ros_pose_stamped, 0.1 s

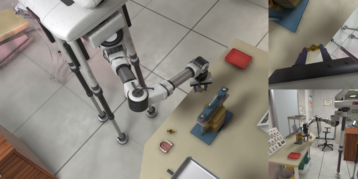R 618 225 873, 0 0 -100, -63 -78 0, 43. Base. Camera 1197 -423 2298, -50 23 -84, 65 74 -18
pose: {position: {x: 0.6182, y: 0.2254, z: 0.8726}, orientation: {x: -0.943, y: 0.332, z: -0.001, w: 0.001}}
gripper: {position: 0.0429}
base: {forward: 0.0000, left: 0.0000, turn_left: 0.000}

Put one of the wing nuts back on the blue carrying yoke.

pose: {position: {x: 0.6258, y: 0.2240, z: 0.9176}, orientation: {x: -0.969, y: 0.249, z: 0.003, w: -0.001}}
gripper: {position: 0.0313}
base: {forward: 0.0000, left: -0.0001, turn_left: 0.000}
